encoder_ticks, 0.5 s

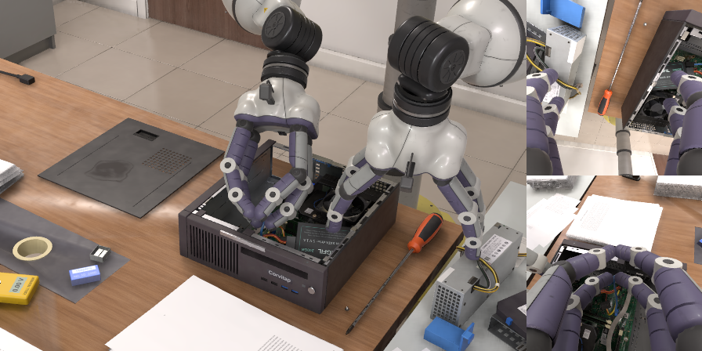R joints 83 -9 -95 48 51 -43 146, 1023 253 118, 69 34 -64, 38 -92 -7, 0, tips 29 -8 235, 29 12 235, -29 12 236, -29 -15 236. L joints 83 26 -70 40 -102 104 -56, 906 467 127, -15 -6 -99, 36 -93 0, 202, tips 29 116 235, 29 -115 234, -29 -116 235, -29 115 235. Torso joints 591. Camera 1924 924 930, -67 -50 -55, -61 79 2
2997,1941,963,2596,2634,1555,3705,0,29,-8,235,29,12,235,-29,12,236,-29,-15,236,2998,2347,1254,2506,889,3234,1409,202,29,116,235,29,-115,234,-29,-116,235,-29,115,235,591

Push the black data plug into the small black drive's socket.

2997,1940,964,2598,2632,1554,3708,0,29,6,229,29,-7,227,-29,-9,227,-29,7,227,2998,2346,1254,2505,889,3234,1408,202,29,116,235,29,-115,235,-29,-116,235,-29,115,235,591
